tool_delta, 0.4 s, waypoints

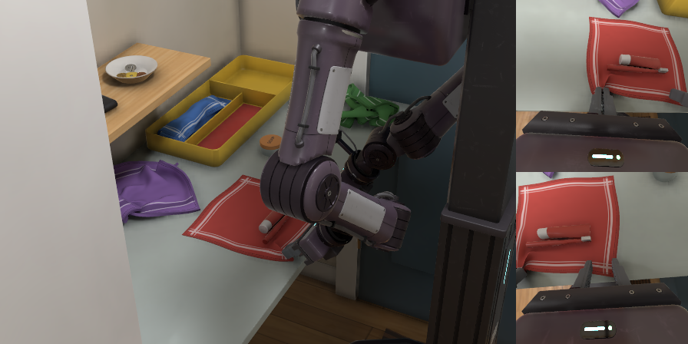R 110 972 1335, -51 82 28, 48 0 87, 36. L 32 978 1187, -58 70 41, 53 -6 85, 2. Base. Camera 995, -2 55 83, 100 3 0

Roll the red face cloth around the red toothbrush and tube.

R497498507500500500500 L502498498488499500502 B500500500
